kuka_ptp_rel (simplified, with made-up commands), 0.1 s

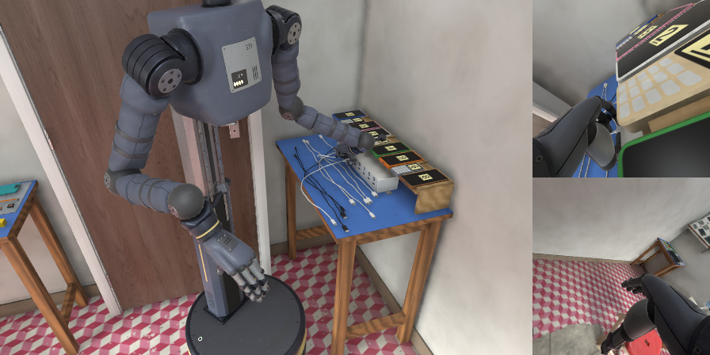R joints -28 13 17 131 29 -71 -14, 340 -300 209, 0 0 -100, 99 17 0, 96, tips 15 -12 123, 21 106 124, 4 106 125, -13 107 122, -28 104 102. L joints -13 21 22 70 -15 -96 131, 144 578 19, -16 14 -98, 87 -45 -21, 4, tips 14 -34 105, 19 -61 109, 6 -45 63, -10 -43 56, -22 -42 51. Torso joints 927. Base. Camera 752 -672 830, -55 64 -54, 78 62 -5

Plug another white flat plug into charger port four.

R: PTP_REL {A1 0.03, A2 -0.03, A3 -0.07, A4 0.00, A5 -0.10, A6 -0.01, A7 0.02}
L: PTP_REL {A1 -2.50, A2 -0.17, A3 -0.53, A4 2.53, A5 0.93, A6 2.17, A7 0.85}
L: GRIP(9.7)
L: SET_index({index_x -0.3, index_y -1.0, index_z -0.5})
